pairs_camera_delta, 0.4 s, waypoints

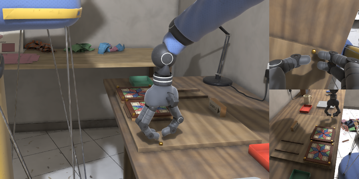R 81 150 1016, -3 95 30, -93 9 -36, 16, tips 0 -20 159, 15 19 160, -15 19 160. Camera 497, 3 -95 -30

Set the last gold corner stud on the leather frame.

position x=+1 y=+25 z=+6 rotation rx=+0.0 ry=-0.5 rz=-0.1 grip=+1 thumb thumb_x=+0 thumb_y=+0 thumb_z=+0 index index_x=+0 index_y=-1 index_z=+0 middle middle_x=+0 middle_y=+0 middle_z=+0
